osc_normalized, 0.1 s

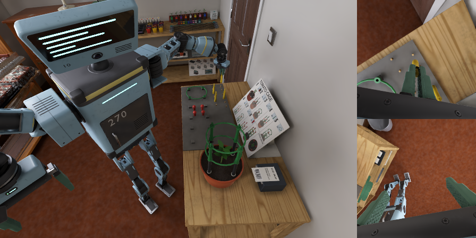R 374 -375 558, 3 0 -100, 0 -100 0, 110. L 47 849 156, 0 20 -98, 100 1 0, 7. Base. Camera 730 -242 973, -53 45 -72, 71 70 -9

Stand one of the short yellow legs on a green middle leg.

[0.000, 0.000, 0.000, 0.000, 0.000, 0.000, -1.00, 0.071, -0.087, 0.092, 0.000, 0.000, 0.000, 1.00, 0.000, 0.000, 0.000]
